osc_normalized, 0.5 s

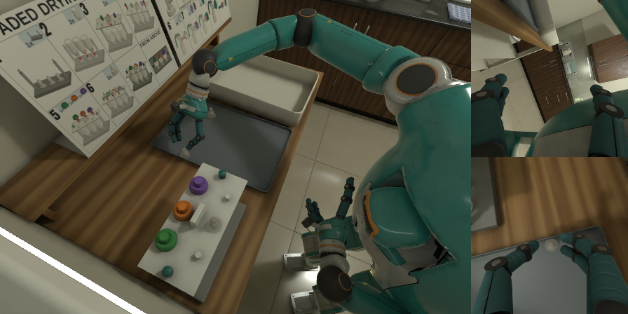R 572 -329 77, 34 41 -85, 76 -64 0, 33, tips 0 -25 145, 12 24 146, -12 25 146. L 159 -140 45, -31 -94 -12, -40 1 92, 126, tips 0 75 145, 12 -74 147, -12 -74 147. Base. Camera 472 116 630, -8 -56 -82, -100 8 4

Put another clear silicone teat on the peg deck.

[0.006, 0.008, -0.253, 0.000, 0.000, 0.000, 0.52, 0.000, 0.011, 0.000, 0.000, -0.017, -0.001, 0.000, -0.013, 0.000, 0.000, 0.000, 0.000, 0.000, 0.000, 0.000, -1.00, 0.000, 0.000, 0.000, 0.000, 0.000, 0.000, 0.000, 0.000, 0.000, 0.000, 0.000, 0.000]
